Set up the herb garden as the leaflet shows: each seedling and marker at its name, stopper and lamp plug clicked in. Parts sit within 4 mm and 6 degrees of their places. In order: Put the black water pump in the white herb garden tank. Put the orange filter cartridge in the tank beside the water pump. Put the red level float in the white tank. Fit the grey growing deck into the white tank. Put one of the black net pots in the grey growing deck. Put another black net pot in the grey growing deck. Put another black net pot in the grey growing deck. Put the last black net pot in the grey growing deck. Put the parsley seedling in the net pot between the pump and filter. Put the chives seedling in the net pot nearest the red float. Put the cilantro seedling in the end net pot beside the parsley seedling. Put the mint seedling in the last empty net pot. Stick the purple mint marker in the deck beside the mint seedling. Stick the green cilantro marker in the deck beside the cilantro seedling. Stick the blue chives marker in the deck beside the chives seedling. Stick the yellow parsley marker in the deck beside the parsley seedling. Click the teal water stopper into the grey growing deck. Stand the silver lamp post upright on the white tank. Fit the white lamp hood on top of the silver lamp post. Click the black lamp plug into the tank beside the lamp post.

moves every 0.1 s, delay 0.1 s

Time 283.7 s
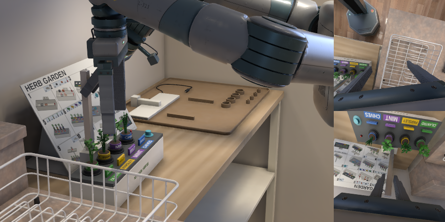C520 R442608600440577522465500406031e518541662 L471593504500600500493500400128e540547459

R510488498
R518476495500500501507
R523461493
R521455495
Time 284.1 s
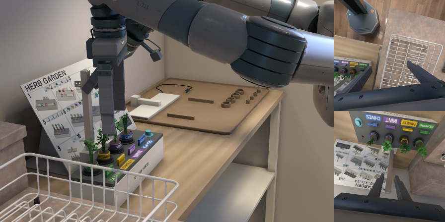C520 R445603599440577522465500406038e519539662 L471593504500600500493500400128e540547459

R515452506498505500500
R510456518496510501500
R508469532494517502500
R509483542493521503500
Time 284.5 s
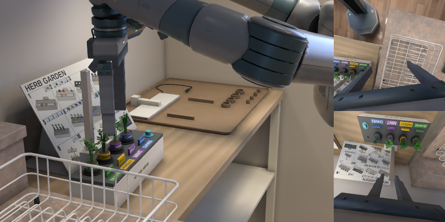C520 R450589601440576524460497409038e523530663 L471593504500600500493500400128e540547459

R511497553491527503500
R512506560490531504500
R514514565489534504500
R515519566489535505500
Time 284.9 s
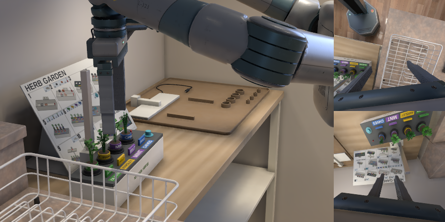C520 R452587615445577532438488422038e525529672 L471593504500600500493500400128e540547459

R515522566489535505500
R515524566489535505500e505514536
R515525566488535504500
R516525566488535504500
